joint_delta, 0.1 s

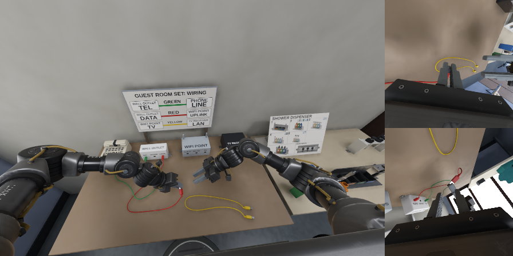R joints 38 35 -55 106 -62 -1 60, 407 -54 1005, -11 78 -61, -96 9 28, 30. L joints 67 30 -107 112 -32 -20 -31, 395 31 960, 4 -59 -81, -10 -81 58, 7. Torso joints 922. Base. Camera 131 -8 1621, 71 -7 -70, -10 -99 0

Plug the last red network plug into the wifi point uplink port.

R492480514535469422787500 L446539547467580573544493 B500500500
